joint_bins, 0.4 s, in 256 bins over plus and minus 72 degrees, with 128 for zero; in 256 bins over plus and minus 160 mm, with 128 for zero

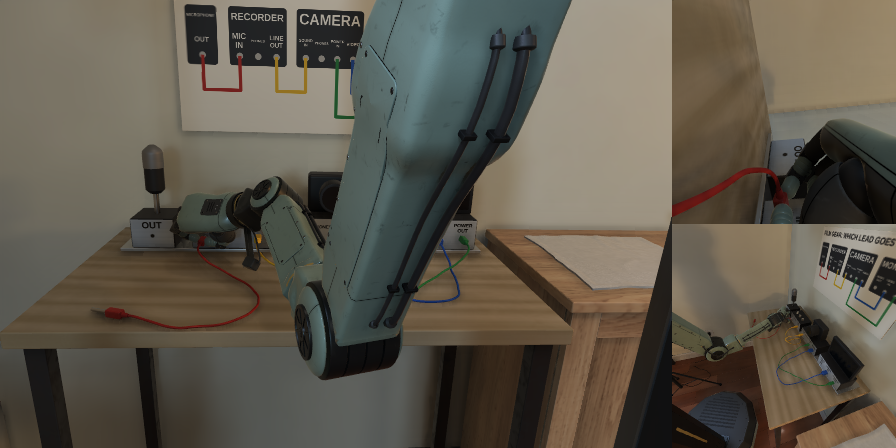R joints 50 20 84 46 -48 -97, 623 -480 837, 47 -62 -63, 88 38 28, 2, tips 23 40 128, 24 68 131, 8 54 76, -14 51 68. Torso joints 565. Base. Camera 60 289 1163, 32 -90 -30, -94 -34 3

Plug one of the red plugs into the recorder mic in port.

129 132 121 131 129 125 0 128 128 128 128 128 128 128 128 128 128 128 128 128 128 128 128
